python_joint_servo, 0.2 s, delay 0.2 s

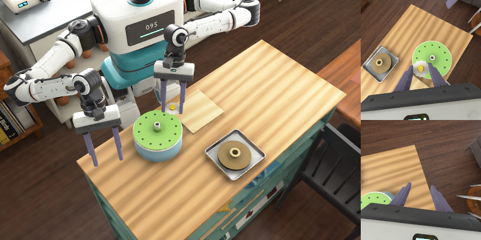R joints 88 61 -61 104 74 -102 51, 527 -356 174, 41 -11 -91, -24 -97 0, 66. L joints 107 11 -85 100 88 -80 54, 447 -81 160, 33 -25 -91, -61 -80 0, 50. Torso joints 314. Base. Camera 1092 -429 1078, -51 30 -80, 50 86 0
right.servo_j([1.540, 1.060, -1.072, 1.817, 1.299, -1.781, 0.898])
right.gripper.move(0.066)
left.servo_j([1.872, 0.198, -1.483, 1.747, 1.543, -1.399, 0.939])
left.gripper.move(0.050)
torso.move(0.314)
base.move(0.000, 0.000, 0.000)

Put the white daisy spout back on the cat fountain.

right.servo_j([1.542, 1.056, -1.072, 1.815, 1.299, -1.785, 0.904])
left.servo_j([1.881, 0.010, -1.491, 1.566, 1.531, -1.382, 0.942])
left.gripper.move(0.040)
